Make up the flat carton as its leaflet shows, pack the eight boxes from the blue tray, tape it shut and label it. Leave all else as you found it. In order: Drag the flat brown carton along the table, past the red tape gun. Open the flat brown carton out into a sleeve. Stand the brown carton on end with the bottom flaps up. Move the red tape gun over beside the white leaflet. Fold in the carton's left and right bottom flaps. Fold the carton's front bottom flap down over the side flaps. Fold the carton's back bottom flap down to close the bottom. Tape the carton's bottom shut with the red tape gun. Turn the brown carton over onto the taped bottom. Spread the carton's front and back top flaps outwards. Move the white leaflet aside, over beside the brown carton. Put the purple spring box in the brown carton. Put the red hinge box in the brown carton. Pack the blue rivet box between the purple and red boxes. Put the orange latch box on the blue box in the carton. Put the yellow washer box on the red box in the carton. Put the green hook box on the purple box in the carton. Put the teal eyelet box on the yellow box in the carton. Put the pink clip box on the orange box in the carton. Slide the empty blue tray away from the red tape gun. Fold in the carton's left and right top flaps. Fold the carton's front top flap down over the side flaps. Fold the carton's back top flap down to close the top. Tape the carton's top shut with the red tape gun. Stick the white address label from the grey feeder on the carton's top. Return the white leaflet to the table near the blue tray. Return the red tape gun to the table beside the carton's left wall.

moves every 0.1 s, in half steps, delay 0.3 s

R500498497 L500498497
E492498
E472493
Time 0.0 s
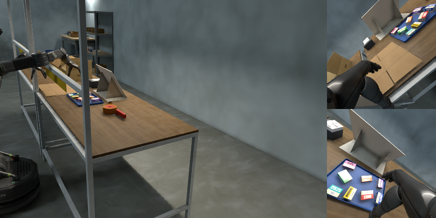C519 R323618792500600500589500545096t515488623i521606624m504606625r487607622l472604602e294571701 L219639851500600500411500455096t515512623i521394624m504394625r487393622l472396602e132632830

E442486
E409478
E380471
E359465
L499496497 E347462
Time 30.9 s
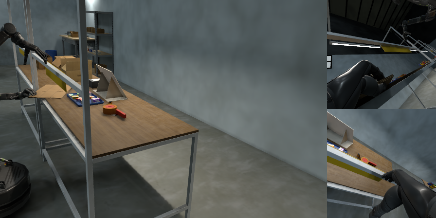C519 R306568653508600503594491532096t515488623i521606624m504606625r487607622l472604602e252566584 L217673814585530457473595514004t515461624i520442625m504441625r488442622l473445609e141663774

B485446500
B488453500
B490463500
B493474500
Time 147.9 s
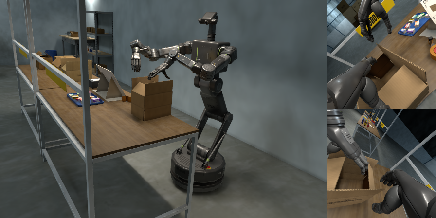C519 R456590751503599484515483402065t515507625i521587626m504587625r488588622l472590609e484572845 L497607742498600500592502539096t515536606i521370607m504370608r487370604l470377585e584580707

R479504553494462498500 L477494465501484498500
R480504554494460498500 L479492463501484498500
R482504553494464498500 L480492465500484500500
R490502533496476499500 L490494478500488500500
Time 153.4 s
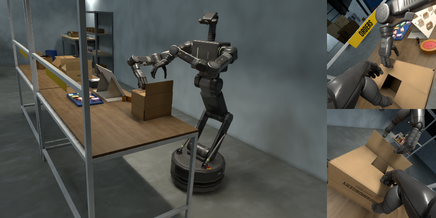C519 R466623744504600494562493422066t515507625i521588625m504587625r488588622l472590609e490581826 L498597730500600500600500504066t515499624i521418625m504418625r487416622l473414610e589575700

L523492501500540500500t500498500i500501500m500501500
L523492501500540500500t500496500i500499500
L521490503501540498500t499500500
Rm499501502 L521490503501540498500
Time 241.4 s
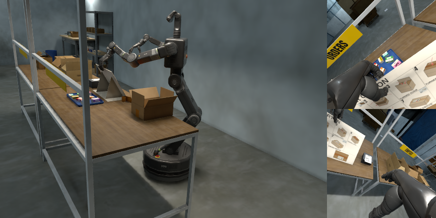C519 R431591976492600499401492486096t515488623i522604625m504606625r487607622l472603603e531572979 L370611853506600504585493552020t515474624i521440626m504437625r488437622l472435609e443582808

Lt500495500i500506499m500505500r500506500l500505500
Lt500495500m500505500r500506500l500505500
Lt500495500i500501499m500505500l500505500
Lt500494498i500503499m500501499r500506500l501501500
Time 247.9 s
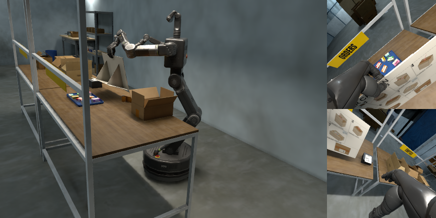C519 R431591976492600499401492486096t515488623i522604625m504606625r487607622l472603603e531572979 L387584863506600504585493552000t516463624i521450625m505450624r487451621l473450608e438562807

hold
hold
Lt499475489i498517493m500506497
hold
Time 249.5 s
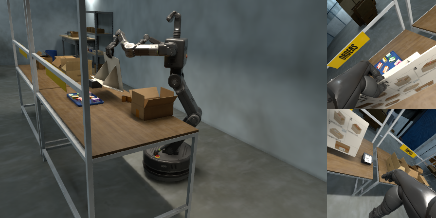C519 R431591976492600499401492486096t515488623i522604625m504606625r487607622l472603603e531572979 L383584856506600504585493551000t513464624i519452625m504451624r487450622l473449609e437560802

L460496414t503474489i498516493
L459494412500502500500i497514494
L461498410500502500500
L461496410i500517493
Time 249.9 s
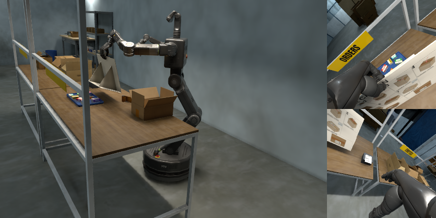C519 R431591976492600499401492485096t515488623i522604625m504606625r487607622l472603603e531572979 L375584838506600504586493550000t514463624i523451625m504451624r487451622l473450609e436556786

L461496410500502502500t504474489i502519492
L461496410
L466496407498502500500i499516493e513496456
L476496407500502500500i499513494e513490452
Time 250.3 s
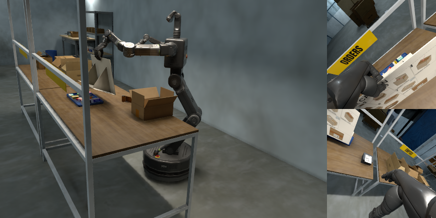C519 R431591976492600499401492486096t515488623i522604625m504606625r487607622l472603603e531572979 L366584821507600504587492549000t513463624i519451625m504451624r488452621l473450608e437556776

L493494406500502500500
L508496402
L525496407i500517492
L538498410i501519492
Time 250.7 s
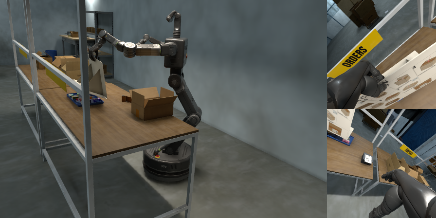C519 R431591976492600499401492486096t515488623i522604625m504606625r487607622l472603603e531572979 L360584803506600504588493548000t514463624i520451625m504451624r487451622l473450609e439555767

L547496413
L551496414
L552496416i499516493
L552498416
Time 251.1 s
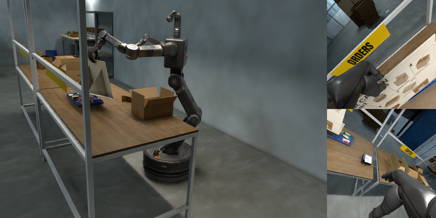C519 R431591976492600499401492486096t515488623i522604625m504606625r487607622l472603603e531572979 L365584784506600504588493547000t514463624i521450626m504451624r488452621l473450608e445557753

L552496418
L552496418
L552496418i500517492
L552498418500502500500
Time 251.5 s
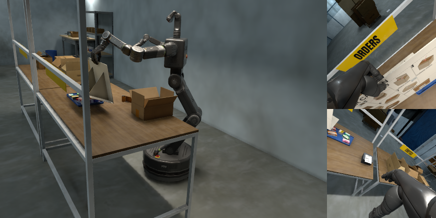C519 R431591975492600499401492486096t515488623i522604625m504606625r487607622l472603603e531572979 L375584767506600504588493547000t514463624i519450625m504450624r487451622l473450608e455559738

L552496418
L552496416
L550496418
L550496418
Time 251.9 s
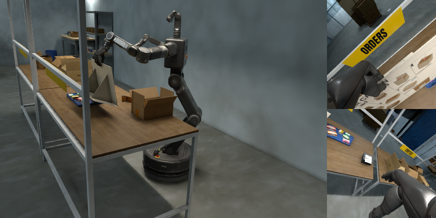C519 R431591975492600499401492486096t515488623i522604625m504606625r487607622l472603603e531572979 L385584751506600504588493547000t514463624i520450625m504450624r487451622l473450608e468559725

L552496418
L552496418
L552496418
L553496420
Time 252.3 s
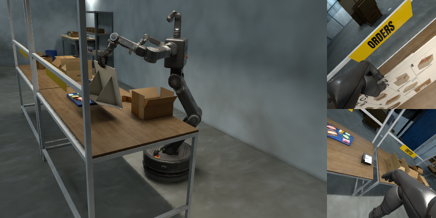C519 R431591975492600499401492486096t515488623i522604625m504606625r487607622l472603603e531572979 L395584734506600504588493547000t514462624i520450625m504450624r487451622l473450608e483556716

L552498418
L551500420
L541516434
L531538453
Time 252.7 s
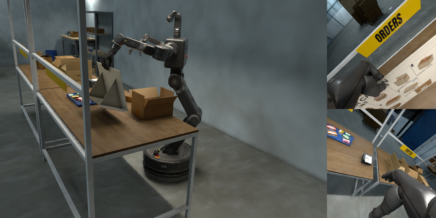C519 R431591975492600499401492486096t515488623i522604625m504606625r487607622l472603603e531572979 L405584717506600504588493547000t514462624i520450625m504450624r487451622l473450608e497552711

L517558474
L506566489
L500562500
L500554502t504474488r500501500
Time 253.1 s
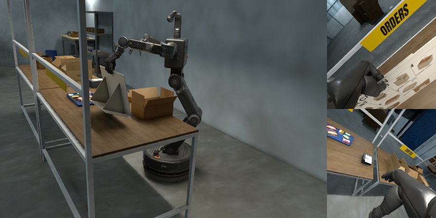C519 R432590975492600499401492486096t515488623i522604625m504606625r487607622l472603603e531572979 L413590705506600504588493547000t514462624i520450625m504450624r487451622l473450608e509547709

L491538498
L478526490
L464518483
L455520479t504475489m501506496r501503499
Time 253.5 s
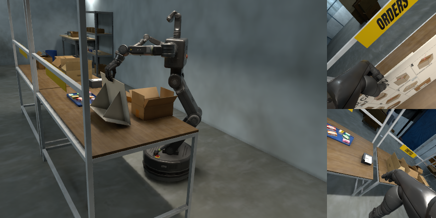C519 R431591975492600499401492486096t515488623i522604625m504606625r487607622l472603603e531572979 L413602704506600504588493547000t515462624i520450625m504450624r487451622l473450608e510546709

L452524477
L451526480
L456526483
L458526486
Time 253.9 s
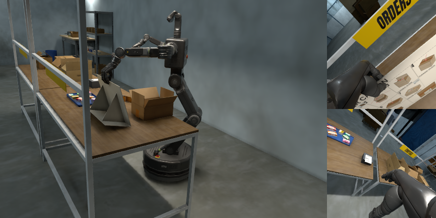C519 R432590975491600499401491485096t515488623i522604625m504606625r487607622l472603603e531572979 L406605700506600504588493547000t515462624i520450625m504450624r487451622l473449609e504549710

L467522489
L476518495
L487512499
hold
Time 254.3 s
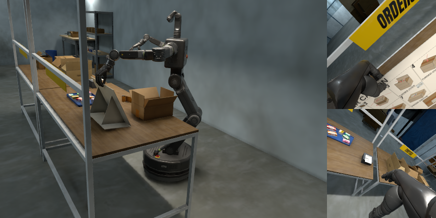C519 R431591975492600499401492486096t515488623i522604625m504606625r487607622l472603603e531572979 L397609695507600504588492547000t515463624i520449626m505450624r488451623l472448609e495554712

L499506504
hold
hold
hold
L500498500500500500500i499517493m500506497l502504499
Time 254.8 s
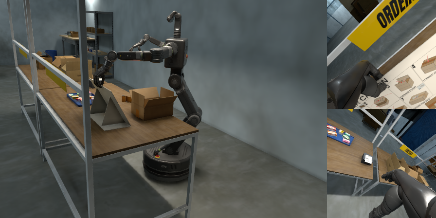C519 R432590975492600499401492486096t515488623i522604625m504606625r487607622l472603603e531572979 L395610694507600504588492547000t515463624i520449626m505450624r488451623l472447609e491556713

hold
L498498502
hold
L500496500500500500500
hold
R500500502 L500498500i499518492m500504498r500502499
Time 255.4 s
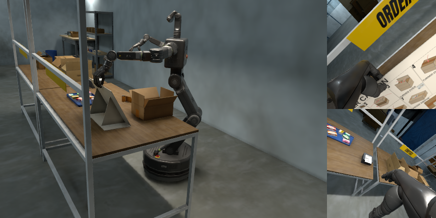C519 R431591975492600499401492486096t515488623i522604625m504606625r487607622l472603603e531572979 L395610694508599505588490546000t515464624i520448626m504451624r488451622l473448610e490556713

hold
hold
Lt504475490
Lt502488496i500508497m500502499r500501499l501501499
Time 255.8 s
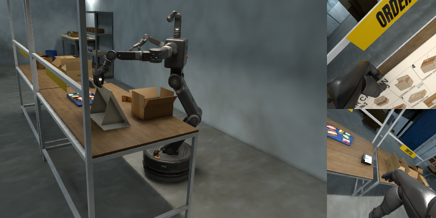C519 R431591975492600499401492486096t515488623i522604625m504606625r487607622l472603603e531572979 L395610694510599506588488546000t515463624i520449626m504450624r488451622l473449609e490557713

Lt500501500i501500500m501500500r500499500l500499500
Li500499500m500499500
Lt500502500i499499500m500498500r500498500l500498500
Lt500502500i499499500m500498500r500497500l500498500
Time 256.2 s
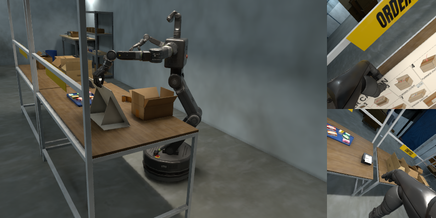C519 R431591975492600499401492486096t515488623i522604625m504606625r487607622l472603603e531572979 L395610694509599506588489546000t515463624i520449626m503450624r487451622l473449609e490557713

Lt500503500i500497500m500497500r500496500l500497500
Lt500508500i500487499m500489500r500486500l500488500
Lt500512500i501480498m500484501r501483500l500483500
Lt500515500i501481499m500483501r500480500l499484500
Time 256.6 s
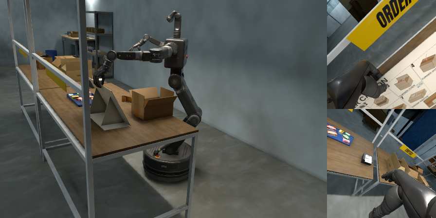C519 R431591975492600499401492486096t515488623i522604625m504606625r487607622l472603603e531572979 L395610694509599506588490546004t515466624i519447626m504448624r487449622l473446609e490556713

Lt500509500i501489500m500487500r500488499l500489500
Lt500503500i501497501m500492500l500492499
Lm500497500l500496499
hold
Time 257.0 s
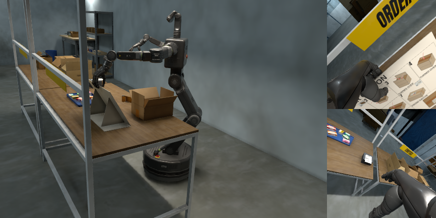C519 R431591975492600499401492486096t515488623i522604625m504606625r487607622l472603603e531572979 L395610694509599505588490546032t515477624i520429625m504432625r488431622l473430610e490556713

hold
hold
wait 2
L501498504498500502500
L502498508497500505500
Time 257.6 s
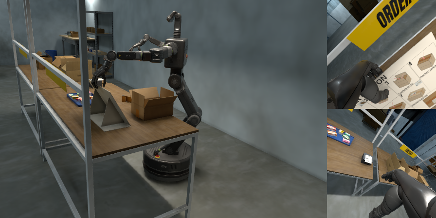C519 R431591975492600499401492486096t515488623i522604625m504606625r487607622l472603603e531572979 L395610694509599505588490546040t515481624i521426626m504425625r487425621l473423609e490556713

hold
hold
hold
hold
hold
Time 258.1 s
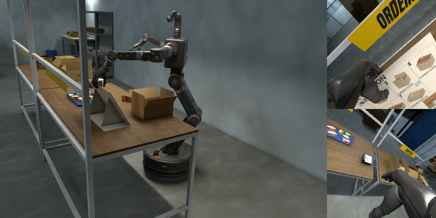C519 R431591975492600499401492486096t515488623i522604625m504606625r487607622l472603603e531572979 L395610695507600504588492547040t515481624i521426626m504425625r487425621l473423609e492556713

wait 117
R522502506500496500500t500510502i499496501m500495500r500495500l500496502 L494482499
R541504512500494500500t500515502i499490501m500490500r500490500l500492504 L489466498
R554506515500492500500t500516501i500489500m500488500r500489500l500490505 L489452498
R556506513498492500500t500512500m500488500r500489500l500489503 L496444499498498500500
R556506513498492500500t499504500i500493499m500488500r500488500l500495502 L509434506
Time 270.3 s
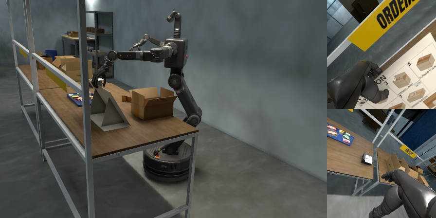C519 R432591975492600499402492485096t515490623i521603625m504605625r488606622l472602604e532572979 L395609695507600504588492547040t515481624i521426626m504425625r487425621l473423609e491556713

R550506512500492500500t499504500i500496500m500495500r500490500l500496501 L523432514
R532502508i500495500m500495500r500495500 L523454512
Rt500504500i500499500m500499500r500498500
Rt501516499i500492500m500496500
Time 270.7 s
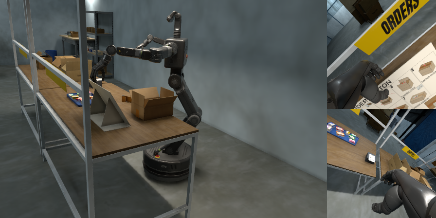C519 R443592978492600498403491479068t515507625i521591625m504590625r488591622l472588609e546563981 L394599695506600503588493547040t515481624i521426626m504425625r487425621l473423609e490555713

Rt500501500i500499500m500499500
Rt501512499i500491500m500495500
Rt500492500i500502500m501500500
R501500504m500501500
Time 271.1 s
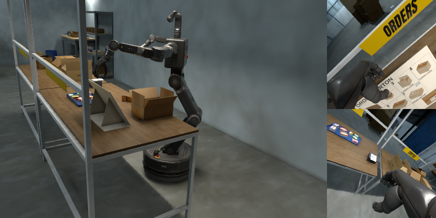C519 R448593979491600498403491477058t515512625i521585625m504585625r488585622l472587610e551557981 L397593696506600503588493547040t515481624i521426626m504425625r487425621l473423609e493554712

Ri500504500m500502500
R501500504
hold
hold
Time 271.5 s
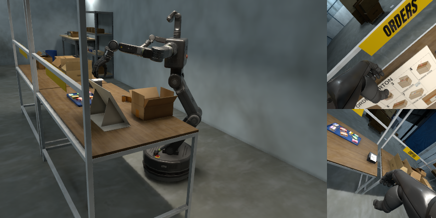C519 R447593979492600498403491477055t515513624i521583626m504584625r488585622l472587610e550557981 L396593696506600503588493547040t515481624i521426626m504425625r487425621l473423609e492554712

hold
B500500501
B500498506
B500497513
L500496502 B501495520
B501493527
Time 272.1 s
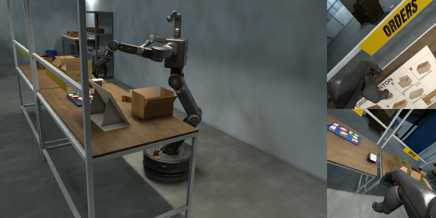C519 R447593979492600498403491477060t515510624i521584626m504584625r488585622l472587610e550557981 L397593696506600503588493547040t515481624i521426626m504425625r487425621l473423609e493554712

R498500502 B501491534
B501490540
B501489545
B502488550
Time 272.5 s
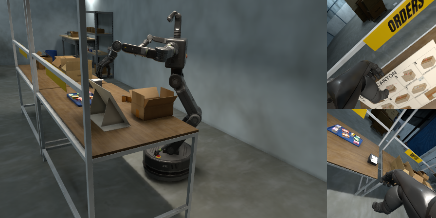C519 R440593976492600498404491472060t515510624i521584626m504584625r488585622l472587610e543557984 L405593690506600504585493552040t515481624i521426626m504425625r487425621l473423609e500554713

B502486556
B502484562
B502484566
B503483570
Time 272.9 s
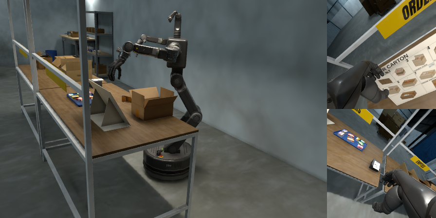C519 R424593968492600497409491460060t515510624i521584626m504584625r488585622l472587610e525557989 L427593680506600505577493563040t515481624i521426626m504425625r487425621l473423609e518554714

B503482575
B503481577
B503480579
B503479583
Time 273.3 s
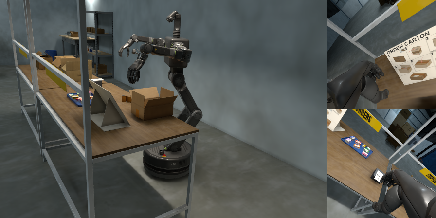C519 R402593952493600495419491443060t515510624i521584626m504584625r488585622l472587610e497557992 L461593670505600506564493577040t515481624i521426626m504425625r487425621l473423609e544554721

B503479584
B504479584
B504479584
B504479586
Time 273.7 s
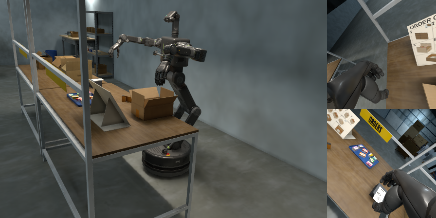C519 R380593926494600494435492425060t515510624i521584626m504584625r488585622l472587610e463557988 L505593667503600507543493590040t515481624i521426626m504425625r487425621l473423609e573554736

B503479586
B503480583
B503480582
B504480581
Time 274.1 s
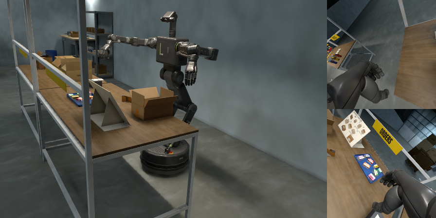C519 R364593894496600492456491411060t515510624i521584626m504584625r488585622l472587610e428557975 L551593675501600507519493598040t515481624i521426626m504425625r487425621l473423609e599554760

B503481578
B503482573
B503482569
B503483566
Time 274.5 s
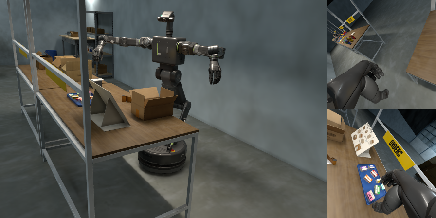C519 R357593861498600492479491403060t515510624i521584626m504584625r488585622l472587610e399557954 L592593694500600507495493600040t515481624i521426626m504425625r487425621l473423609e618554788

B502485562
B502486557
B501487551
B501489545
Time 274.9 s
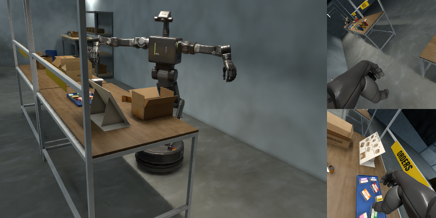C519 R358593831500600492500492400060t515510624i521584626m504584625r488585622l472587610e379557932 L622593717498600507474493596040t515481624i521426626m504425625r487425621l473423609e628554815

B501491539
B501492533
B501493526
B501495519
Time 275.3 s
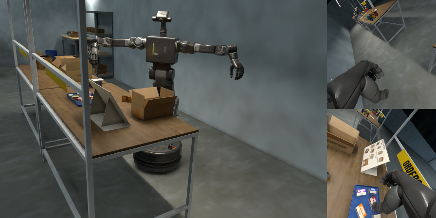C519 R362593810501600492516492402060t515510624i521584626m504584625r488585622l472587610e368557913 L641593739497600507459493591040t515481624i521426626m504425625r487425621l473423609e632554836

B500497513
hold
hold
hold
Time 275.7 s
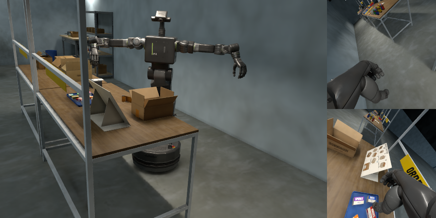C519 R366593799502600492524492403060t515510624i521584626m504584625r488585622l472587610e363557902 L650593751497600506452493587040t515481624i521426626m504425625r487425621l473423609e632554847

hold
hold
hold
R498502500 L498500500
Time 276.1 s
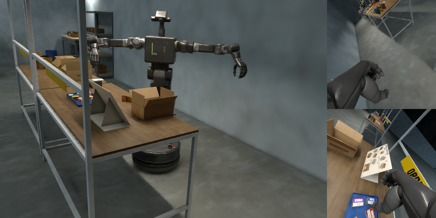C519 R367593798502600492525491403060t515510624i521584626m504584625r488585622l472587610e363557901 L651593753496600506451493587040t515481624i521426626m504425625r487425621l473423609e632554848

R500510500e500512500 L500510500e500512500
R500524500e500526500 L500524500e500528500
R500540500e500542498 L500540500e500546498
R498552500e500542500 L498550500e500552500
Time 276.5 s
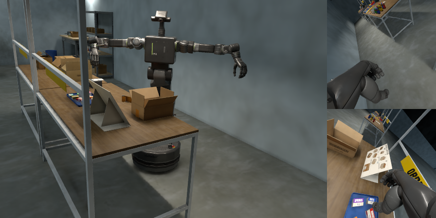C519 R366593798502600492525491403060t515510624i521584626m504584625r488585622l472587610e363557901 L651593753496600506451493587040t515481624i521426626m504425625r487425621l473423609e632554848

R498562500e500540502 L498560500e500554500
R498560498e500534500 L500558498e500552500
R500554498e500530500 L500552498e500548500
R500546498500500500500e500526500 L500546498e500546500
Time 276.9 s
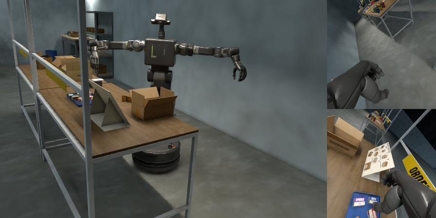C519 R367601798502600492525492403060t515510624i521584626m504584625r488585622l472587610e363564901 L651601753496600507451493587040t515481624i521426626m504425625r487425621l473423609e632562848

R500548500e500524500 L498546500e500544500
R500548500e500524500 L498548500502500500500e500544500
R498546500e500522500 L498546500e500540500
R498542500e502520500 L500540500500500500500e500536500
